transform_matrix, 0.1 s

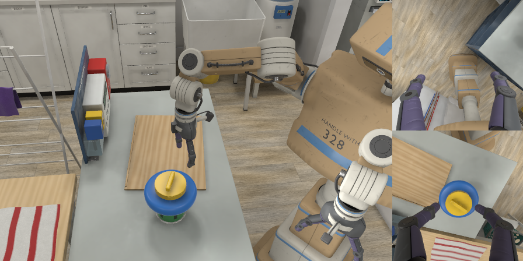R 401 -385 1147, 1 0 -100, 42 91 0, 69, tips 0 -43 146, 0 43 146. L 401 78 1171, 0 0 -100, 0 -100 0, 126, tips 0 75 146, 0 -74 147. Base. Camera 933 108 1911, -56 -48 -68, -67 74 4
right matrix: -0.907 0.421 0.011 0.401 0.421 0.907 -0.002 -0.385 -0.011 0.003 -1.000 1.147; gripper: 0.069; thumb: 0.000 -0.043 0.146; index: 0.000 0.043 0.146
left matrix: 1.000 0.000 -0.002 0.401 0.000 -1.000 0.002 0.078 -0.002 -0.002 -1.000 1.171; gripper: 0.126; thumb: 0.000 0.075 0.146; index: 0.000 -0.074 0.147
base: 0.000 0.000 0.000

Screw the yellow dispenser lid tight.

right matrix: -0.907 0.421 -0.002 0.382 0.421 0.907 0.001 -0.380 0.002 0.000 -1.000 1.159; gripper: 0.070
left matrix: 1.000 0.000 -0.003 0.401 0.000 -1.000 0.001 0.078 -0.003 -0.001 -1.000 1.170
